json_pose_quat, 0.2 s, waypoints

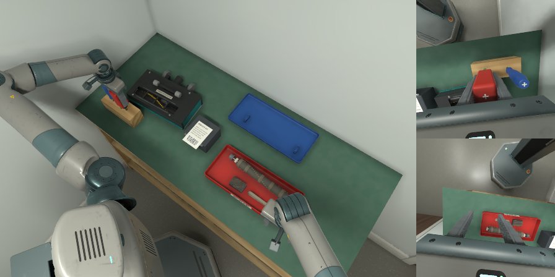R 503 -41 262, 0 0 -100, -51 86 0, 72. L 143 714 147, 0 0 -100, -52 85 0, 42. Base. Camera 299 -163 1297, 10 44 -89, 93 -35 -7
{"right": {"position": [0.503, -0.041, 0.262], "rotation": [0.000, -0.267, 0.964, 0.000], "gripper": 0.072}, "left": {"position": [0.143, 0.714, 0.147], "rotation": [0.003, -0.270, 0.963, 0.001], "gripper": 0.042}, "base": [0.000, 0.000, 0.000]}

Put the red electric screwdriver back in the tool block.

{"left": {"position": [0.143, 0.713, 0.147], "rotation": [0.002, -0.270, 0.963, 0.001], "gripper": 0.070}}
